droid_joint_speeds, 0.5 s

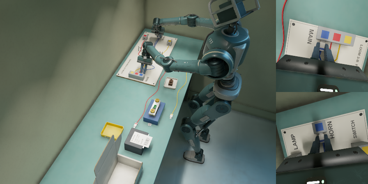R joints 72 29 -83 36 -124 80 100, 606 -443 844, 0 -44 -90, -100 -2 2, 15. L joints 68 -5 -78 42 -132 101 136, 556 73 845, 0 42 -91, 100 2 1, 15. Torso joints 417. Base. Camera 46 1396 2106, 27 -64 -72, -92 -39 0

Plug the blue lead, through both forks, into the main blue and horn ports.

[0.00, -0.01, 0.00, -0.03, 0.00, -0.01, -0.01, 1.00, 0.03, -0.24, -0.05, -0.34, -0.03, -0.04, -0.07, 1.00, 0.000, 0.000, 0.000, 0.003]
